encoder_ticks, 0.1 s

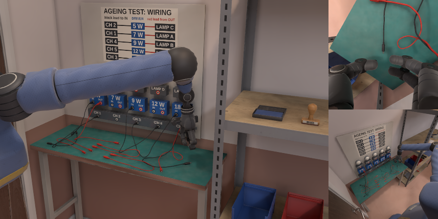R joints 113 60 -130 92 -70 6 80, 768 -601 98, 5 -7 -100, 77 63 0, 24, tips 0 -24 158, 15 23 160, -15 23 160. Torso joints 687. Base. Camera -706 -1167 817, 86 41 -32, 43 -90 0
3339,2729,571,3092,1253,2114,2963,24,0,-24,158,15,23,160,-15,23,160,687,0,0,2048

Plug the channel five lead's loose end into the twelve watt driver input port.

3306,2738,605,3091,1252,2094,2958,24,0,-24,158,15,23,160,-15,23,160,687,0,0,2048
